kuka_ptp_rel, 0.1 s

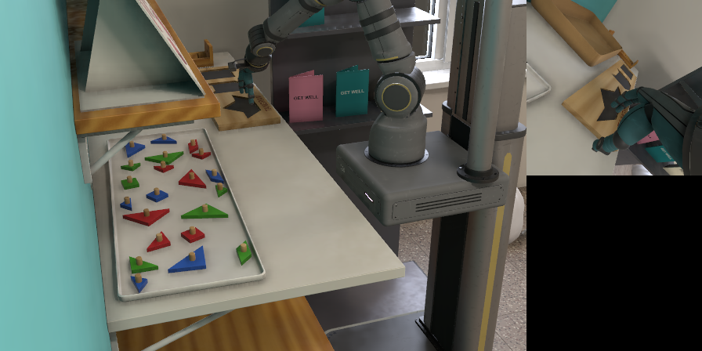R joints 35 15 -12 115 -54 30 87, 321 -380 106, 0 -7 -100, 0 -100 7, 62, tips 13 2 104, 20 76 105, 5 76 105. Torso joints 510. Base. Camera 749 1346 736, -23 -87 -44, -96 27 -3

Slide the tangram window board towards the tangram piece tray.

PTP_REL {A1 -0.02, A2 3.16, A3 -0.90, A4 -1.84, A5 -0.36, A6 0.04, A7 2.75}
GRIP(61.9)
